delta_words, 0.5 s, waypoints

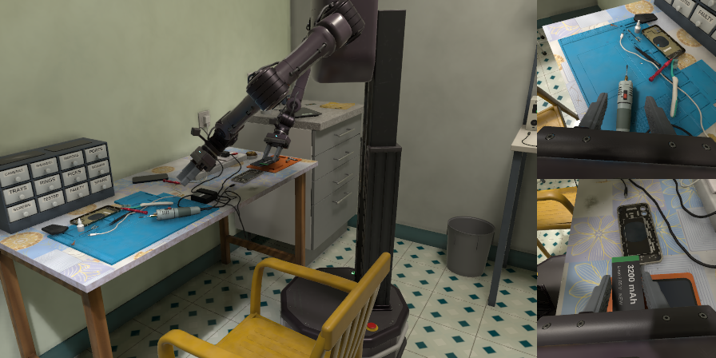R -8 549 1848, -40 70 -59, -83 -1 56, 43. L -297 467 1351, -70 64 -30, -38 1 93, 52. Base. Camera 603, -1 33 94, 100 2 0

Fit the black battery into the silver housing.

R left 80 down 4 near 75 ccw 3 close 6 L right 0 B500500500
